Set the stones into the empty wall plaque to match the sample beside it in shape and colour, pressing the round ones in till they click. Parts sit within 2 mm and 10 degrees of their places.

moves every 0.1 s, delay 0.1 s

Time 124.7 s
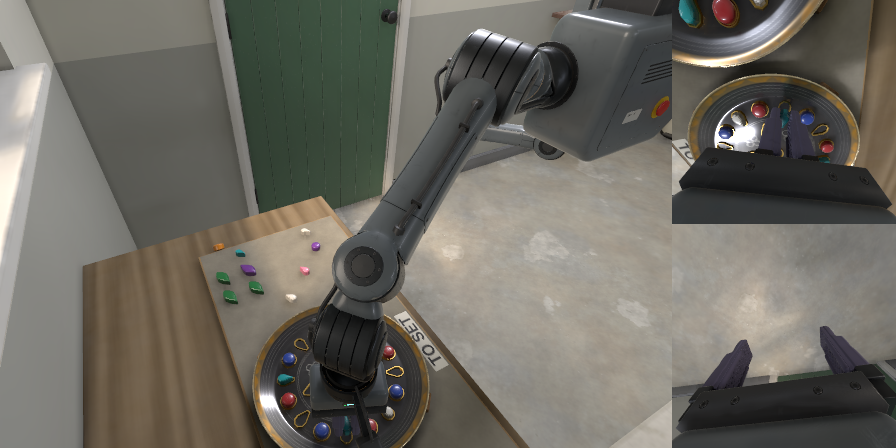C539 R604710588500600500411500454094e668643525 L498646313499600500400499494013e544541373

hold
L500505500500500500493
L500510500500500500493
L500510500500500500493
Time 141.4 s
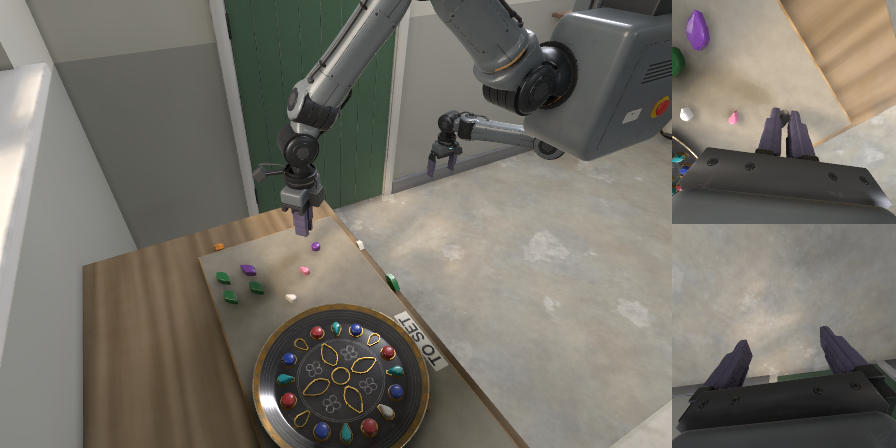C539 R604710588500600500411500454094e668643525 L478642416500600500539500592013e527512416

L501499451500507500500
L501500450500507500500
L501500450500507500500
L501500450500507500500
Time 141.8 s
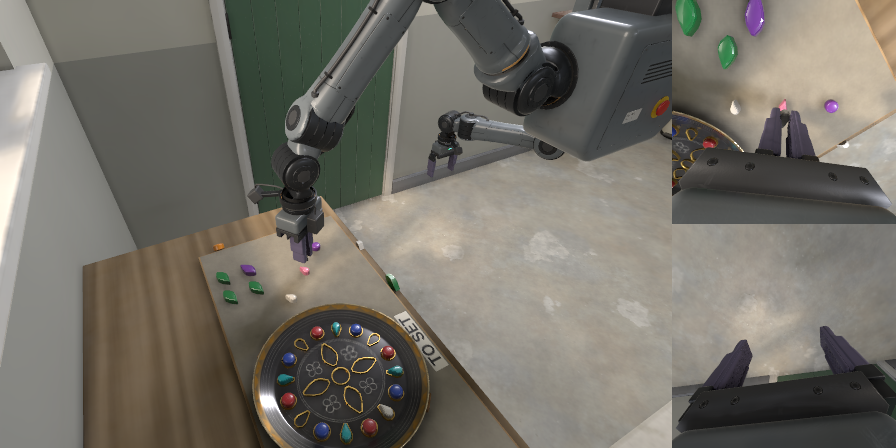C539 R604710588500600500411500454094e668643525 L478641394500600500548500588013e529513411

L501501450500507500500
L501500450500507500500
L501501451500507500500
L501501452500506501500
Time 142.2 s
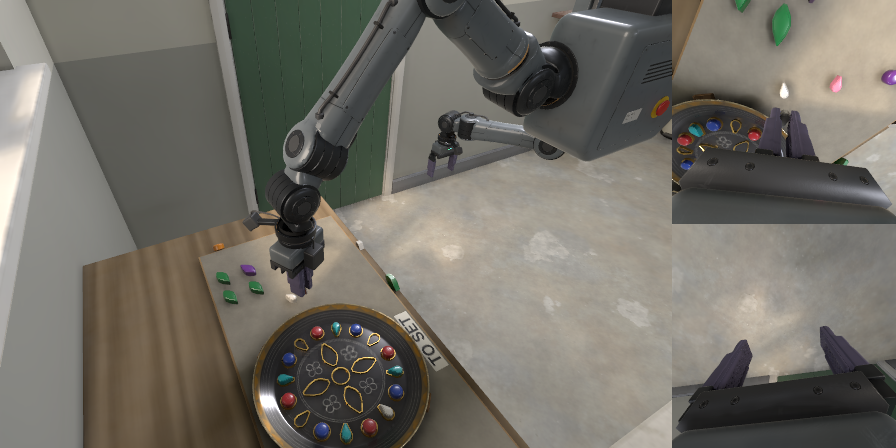C539 R604710588500600500411500454094e668643525 L479641372500600500557500582013e528517406

L501503456500506501500
L501507463499505500500
L500509473499504500500
L500510484500503500500
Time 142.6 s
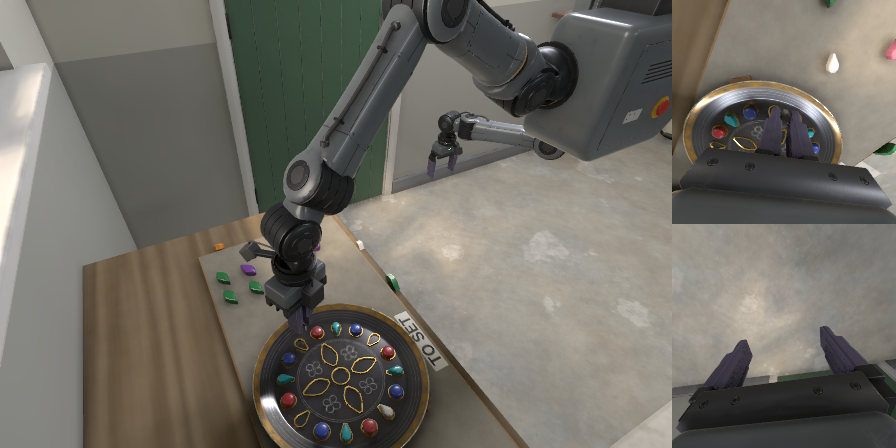C539 R604710588500600500411500454094e668643525 L479643356500600500564500577013e527524399

L500508491500502500500
hold
hold
hold
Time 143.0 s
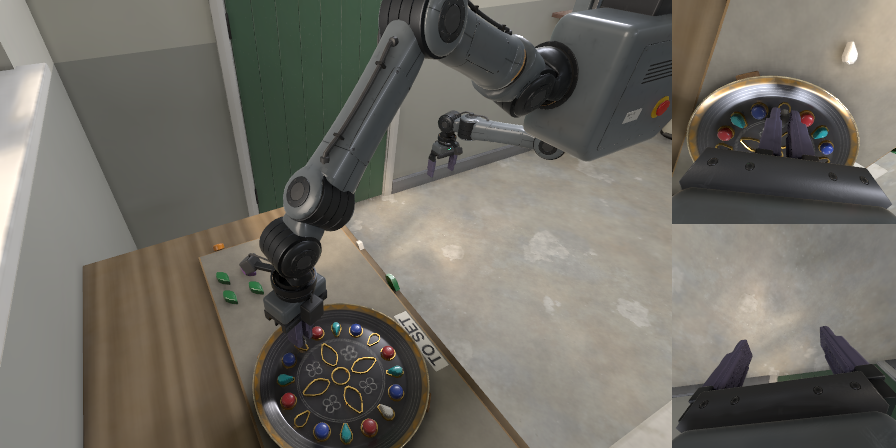C539 R604710588500600500411500454094e668643525 L479646351500600500566500575013e525528396

L500505500500499500493
L500510500500498500493
L500510500500498500493
L500508500
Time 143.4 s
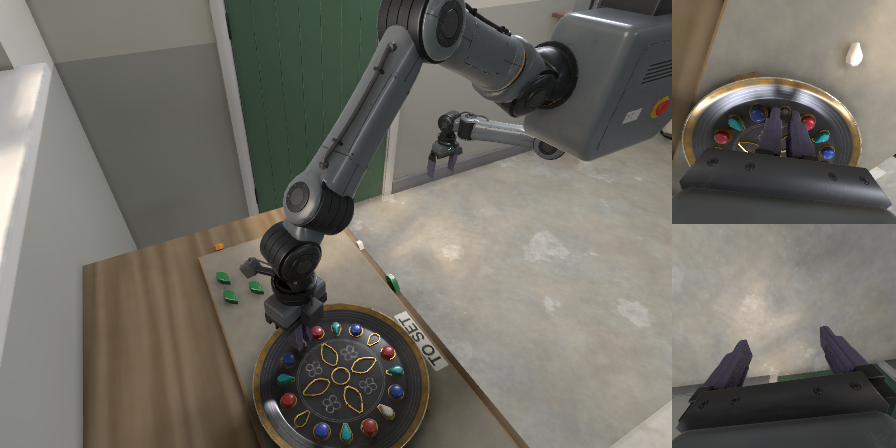C539 R604710588500600500411500454094e668643525 L479648351500600500565500576013e525530396

L500507500
L500506500
L500502500
L500501500
hold
